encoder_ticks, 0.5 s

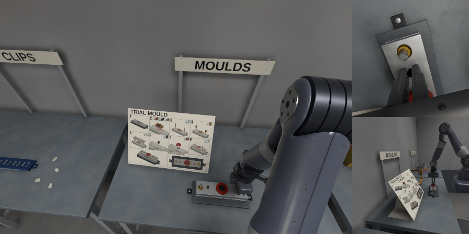R joints 2 40 117 -1 23 -99, 375 -9 76, 0 0 -100, -99 -14 0, 8. Torso joints 586. Base. Camera 21 173 796, 70 17 -69, 24 -97 0
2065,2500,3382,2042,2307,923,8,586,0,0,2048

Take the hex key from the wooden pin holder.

2069,2502,3382,2053,2307,909,24,586,0,0,2048
